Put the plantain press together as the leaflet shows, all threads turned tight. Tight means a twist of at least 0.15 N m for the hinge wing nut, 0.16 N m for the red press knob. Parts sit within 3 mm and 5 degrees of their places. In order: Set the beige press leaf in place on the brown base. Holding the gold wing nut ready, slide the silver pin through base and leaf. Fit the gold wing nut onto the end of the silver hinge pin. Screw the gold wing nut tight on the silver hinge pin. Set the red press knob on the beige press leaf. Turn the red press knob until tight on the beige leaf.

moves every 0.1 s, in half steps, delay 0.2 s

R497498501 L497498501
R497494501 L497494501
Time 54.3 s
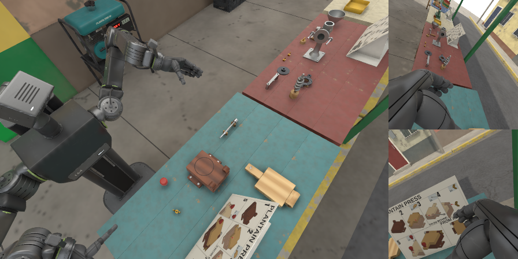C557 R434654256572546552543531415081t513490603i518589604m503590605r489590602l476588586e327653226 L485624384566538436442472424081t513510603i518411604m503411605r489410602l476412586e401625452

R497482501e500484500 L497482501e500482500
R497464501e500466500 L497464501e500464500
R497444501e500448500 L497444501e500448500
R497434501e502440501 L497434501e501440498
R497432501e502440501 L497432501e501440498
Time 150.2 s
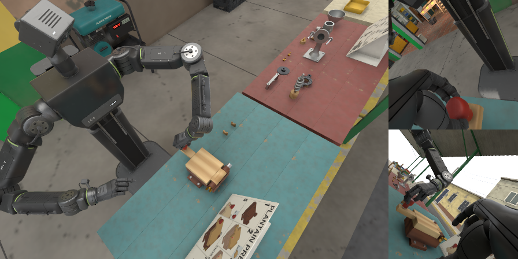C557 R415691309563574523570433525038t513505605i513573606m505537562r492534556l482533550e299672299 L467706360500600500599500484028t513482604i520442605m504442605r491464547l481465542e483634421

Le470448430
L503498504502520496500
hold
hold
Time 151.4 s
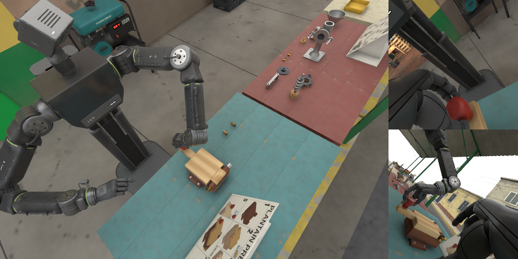C557 R415691309563574523570433525038t513505605i513573606m505537562r492534556l482533550e299672299 L467706360501600500588500452032t513484604i520439605m505439606r491464547l481465542e478623408

L498500504500370500500m500495500r500501503e535562639
L502498505498358499500r500502506l501502505
L502498505497354501500r500501503l500501502
L501496503496352500500r500500503l501502503e501506623
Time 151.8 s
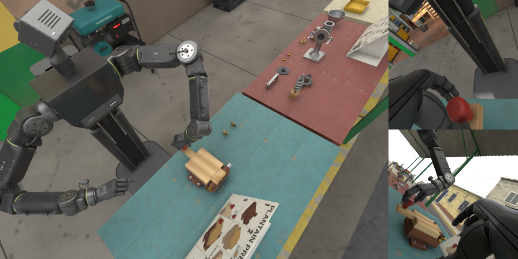C557 R415691309563574523570433525038t513505605i513573606m505537562r492534556l482533550e299672299 L467706360501600501600499503042t513488604i520434605m505433606r491465550l481466545e482628420

L499496502496356500500r500500502l501501502e494500608
L497498501496360500500t499500500i499500500e490494589
L496496500496370500500r500500502e491486565
L493496501495382502500l500500501e493502548
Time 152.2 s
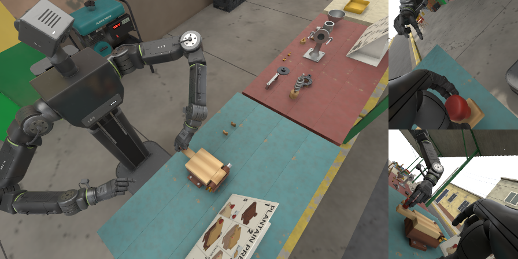C557 R415691309563574523570433525038t513505605i513573606m505537562r492534556l482533550e299672299 L468706361502600503561496579043t513488604i520433605m505433606r491466554l482468549e483630444

L491494500495388502500r500500501e495532542
L492496498496382500500l500499501e500564529
Re501500498 L497496496495368497500e503560499
L502494496494358495500
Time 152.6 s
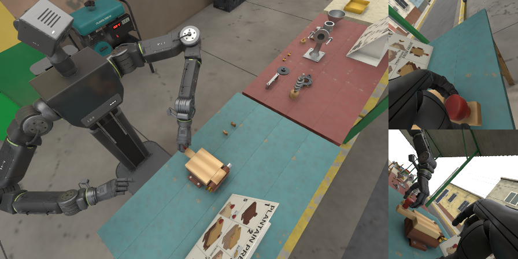C557 R415691309563574523570433525038t513505605i513573606m505537562r492534556l482533550e299672299 L466706361500600504502496600043t512489604i520433605m505433606r491466555l482468550e482633450

L503492495494352495500e512534424
L500494496495354497500e514500384
L495498496496356498500e499412326
L496498498500356496500e473348289
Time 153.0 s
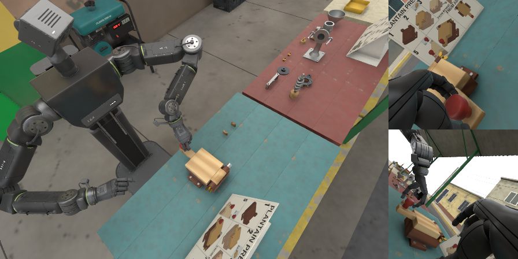C557 R415691310563574523570433525038t513505605i513573606m505537562r492534556l482533550e299672299 L467706361499600502439498579043t512489604i520433605m505433606r491466555l482467550e483639447

L503496504503354493500e440330280
L510492507504350491500e417358304
L507492508504350491500e406394335
L505492507503350493500e418434371
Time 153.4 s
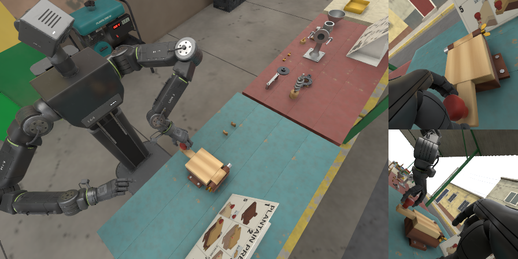C557 R415691309563574523570433525038t513505605i513573606m505537562r492534556l482533550e299672299 L466707360497600500401497514043t512489604i520433605m505433606r491466555l482467550e481624419

L503494504504356495500e431464400
L499494502503390499500
hold
L497498501500472500500
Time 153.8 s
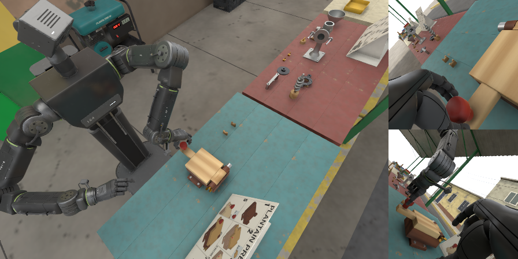C557 R415691309563574523570433525038t513505605i513573606m505537562r492534556l482533550e299672299 L467706360501600500426501433043t512488604i520433605m505433606r491466555l482467550e467610394

hold
hold
hold
L501498503500502500500t500495500i500505500m500506499
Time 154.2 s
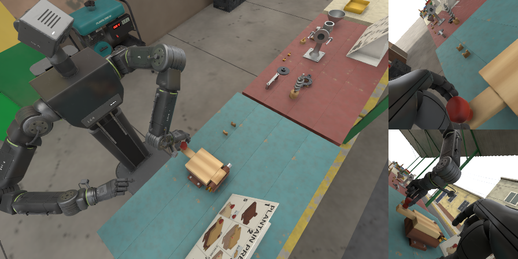C557 R415691309563574523570433525038t513505605i513573606m505537562r492534556l482533550e299672299 L467706360501600500434501424043t512488604i520433605m505433606r491466555l482467550e466610393

L501498503500504500500t500489500i500510500m500511499
L500498504500508500500t500497500i500501500m500502500
L498500504500510500500t501491499i500504499m500503499r500500499l500500499
L498500504500514500500t502485497i499506499m500506498r500500497l500500498
L499500502500518500500t502481495i499509498m499508497l501500498
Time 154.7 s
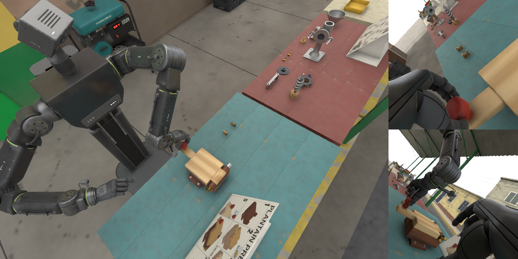C557 R415691309563574523570433525038t513505605i513573606m505537562r492534556l482533550e299672299 L467705360501600500433501426031t512483604i520439605m505439605r491466555l482467550e466610393

L501498503500524500500l501500498
L501498503500536500500t501482495i499510498m500509498r500500498l501500498e495486502
L503498504500568500500r500500498
L501500503500602500500t500483495r500500498l500500498e509478531
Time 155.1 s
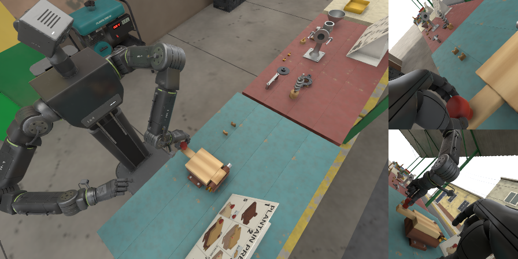C557 R415691309563574523570433525038t513505605i513573606m505537562r492534556l482533550e299672299 L467705360501600501427501432028t513480604i519439605m505440604r492466553l483467548e466609393

L500500504502628501500e525482554
L498500504501640503500t500482495r500500498l500500498e548504585
L498500504501644503500e571530625
L496500503499644502500e583564660
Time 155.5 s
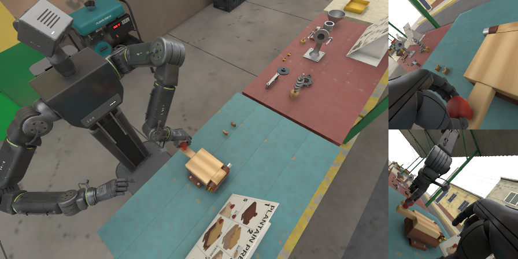C557 R415691309563574523570433525038t513505605i513573606m505537562r492534556l482533550e299672299 L467705360501600501404501471028t513481604i519440605m505440605r492466550l482467546e467606397

L496500503497644501500r500499498l500499499e579586687
L498500504497644501500e558594692
L500500504497644501500e535588681
L501500507498642499500e514570651
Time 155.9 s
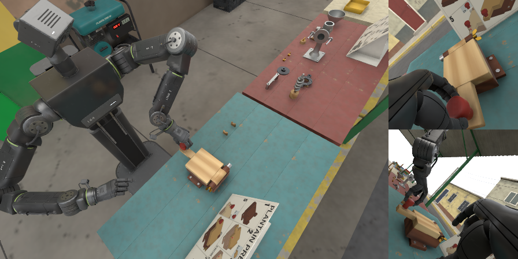C557 R415691309563574523570433525038t513505605i513573606m505537562r492534556l482533550e299672299 L467706360500600502412499547028t513481604i519440605m505440605r492466549l482467544e478612418

L501500507497626501500e501542603
L500500504497606501500
L498500504496590503500e491460496
L498500504498580504500e491446469
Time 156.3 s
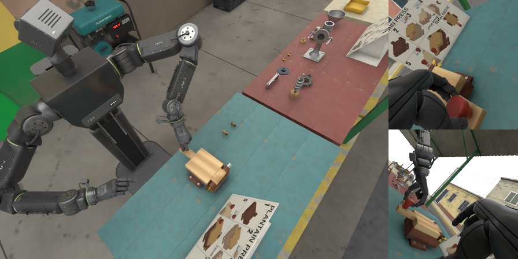C557 R415691309563574523570433525038t513505605i513573606m505537562r492534556l482533550e299672299 L467706360501600503470498595028t513480604i519439605m505439605r492465548l482466544e482623443

L502500501499572502500m500511497r500499499l500499499e497476479
L503498499497566501500
L502498501497564501500e511568523
L501500503499568502500
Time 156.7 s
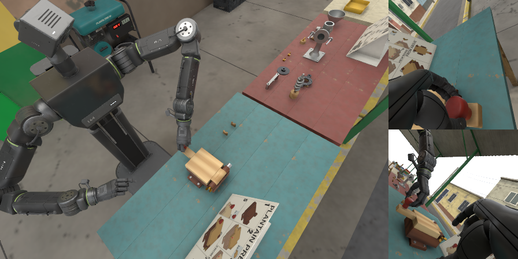C557 R415691309563574523570433525038t513505605i513573606m505537562r492534556l482533550e299672299 L467706360501600502517498598028t511479604i519439605m505439605r492465547l482466543e481618442

L501500503501588503500
L499500502501612503500
L497500501501632503500e511556432
L496500500500642504500e507538403
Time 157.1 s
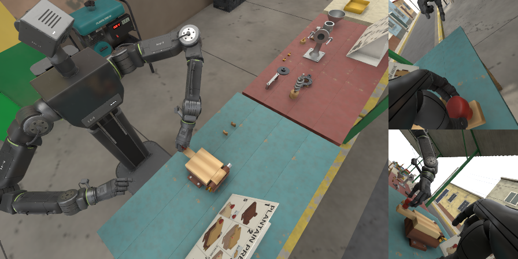C557 R415691310563574523570433525038t513505605i513573606m505537562r492534556l482533550e299672299 L467706360502600501558498582028t513480604i519439605m505440605r492464547l482465543e483631443

L496500500500646504500e500518385
L495500502501646503500e492498374
L495500502501648503500e479466359
L495500502502642501500e459422340
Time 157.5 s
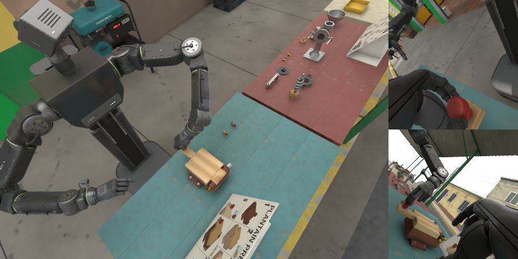C557 R415691309563574523570433525038t513505605i513573606m505537562r492534556l482533550e299672299 L467706360501600501596499529028t513481604i519440605m505440605r492464547l482465543e484635433

L497498501503606499500i500508498m500507497r499499500e456416370
L499498502503562499500
Lt500479494i500507498m500506498
hold
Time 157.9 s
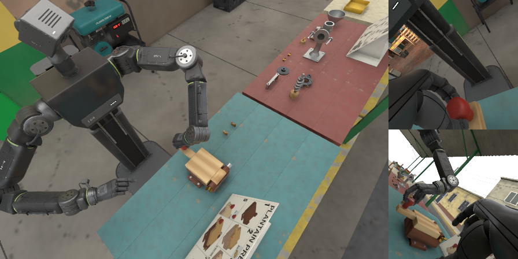C557 R415691309563574523570433525038t513505605i513573606m505537562r492534556l482533550e299672299 L467706360500600500590500455028t513482604i519441605m505442605r492464547l482465543e480627411

hold
hold
Lt500489498i499504499m500504499
L500498504501496498500t500499500i500501500m500501500
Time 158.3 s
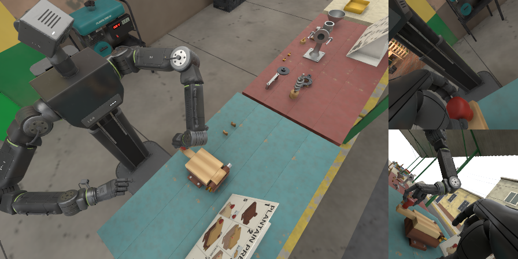C557 R415691309563574523570433525038t513505605i513573606m505537562r492534556l482533550e298672299 L467706360499600500584501446028t512482604i520441605m505441605r491464547l482465543e478624407

L500498504501492498500t500501500i500499500m500499500
L501500503501488498500t500501500i500498500m500498500
L501500503501480498500t500501500i500497500m500498500
L501500503499466497500t501502500i500497500m500497500
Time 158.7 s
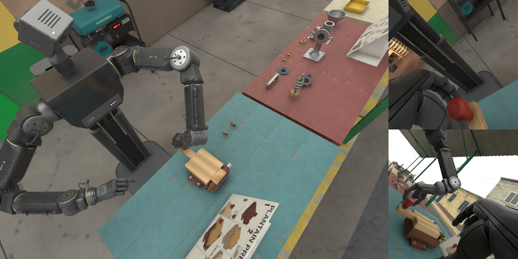C557 R415691309563574523570433525038t513505605i513573606m505537562r492534556l482533550e298672299 L467706360500600501585500448031t512484604i521440605m505440605r491464547l482465543e478624407

L498500504498432499500t501505500i500495500m500495500r500500501l500500501e522520560
L498500504498398499500t501504500r500500503l501502505e533544602
L500498504498372499500m500497500r500501504l500501504e534560636
L502498505498358499500r500502506l501502503
